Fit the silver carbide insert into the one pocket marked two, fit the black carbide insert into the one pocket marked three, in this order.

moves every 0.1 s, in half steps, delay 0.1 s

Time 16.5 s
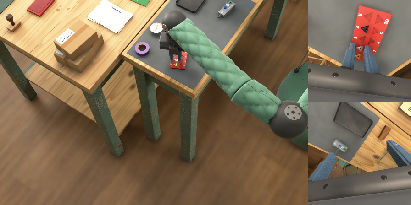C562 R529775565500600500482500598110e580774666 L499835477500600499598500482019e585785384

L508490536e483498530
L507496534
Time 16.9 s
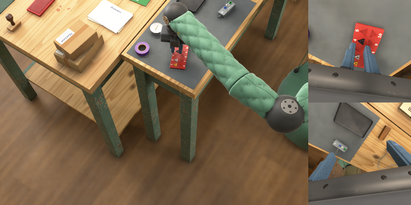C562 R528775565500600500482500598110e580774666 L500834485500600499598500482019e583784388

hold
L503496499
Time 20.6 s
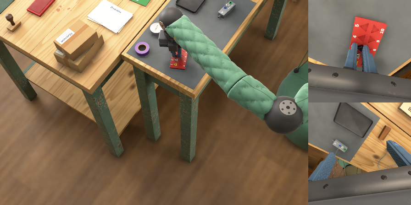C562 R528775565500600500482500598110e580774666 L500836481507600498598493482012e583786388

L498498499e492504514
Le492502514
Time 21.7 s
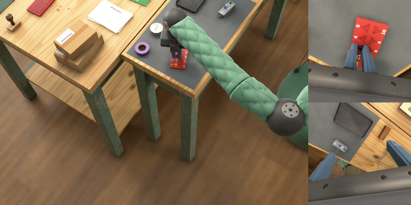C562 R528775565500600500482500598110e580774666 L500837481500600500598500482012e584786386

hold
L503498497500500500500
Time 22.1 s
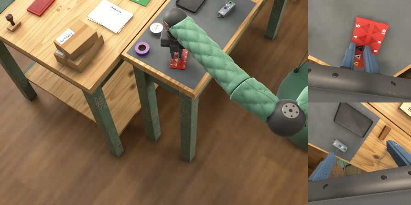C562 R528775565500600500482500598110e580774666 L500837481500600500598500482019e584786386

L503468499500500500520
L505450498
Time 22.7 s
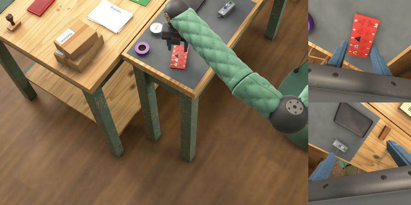C562 R528775565500600500482500598110e580774666 L502823480500600500598500482059e585778385

L540436493
L537448494
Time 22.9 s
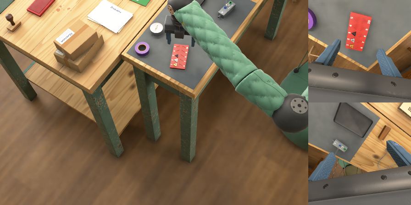C562 R529775565500600500482500598110e580774666 L505814480500600500598500482079e586774384

L528468495
L517484496
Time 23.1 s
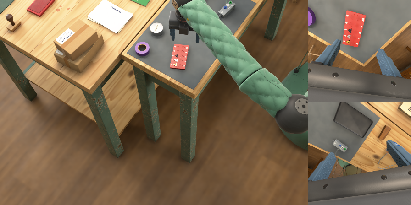C562 R529775565500600500482500598110e580774666 L509809479500600500598500482079e588772382

hold
hold
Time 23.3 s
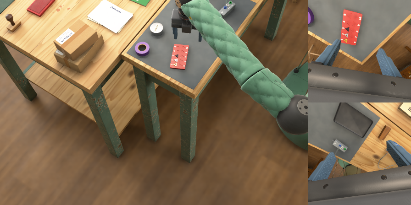C562 R529775565500600500482500598110e580774666 L511807479500600500598500482079e588772381

hold
hold
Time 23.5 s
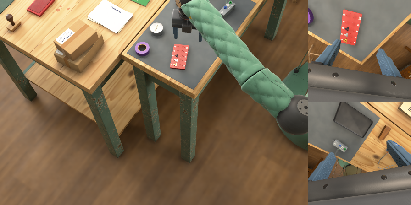C562 R528775565500600500482500598110e580774666 L511807479500600500598500482079e588772381

hold
hold
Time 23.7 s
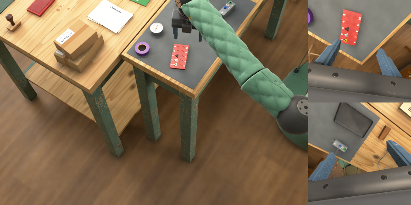C562 R528775565500600500482500598110e580774666 L511807479500600500598500482079e588772381

hold
hold
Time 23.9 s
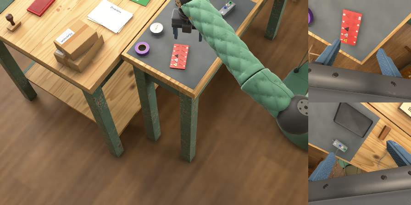C562 R528775565500600500482500598110e580774666 L511807479500600500598500482079e588772381

hold
hold
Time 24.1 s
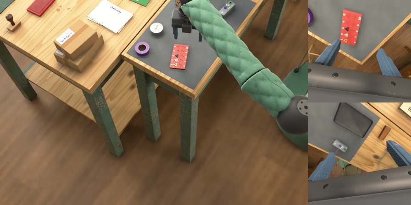C562 R528775565500600500482500598110e580774666 L511807479500600500598500482079e588772381

done
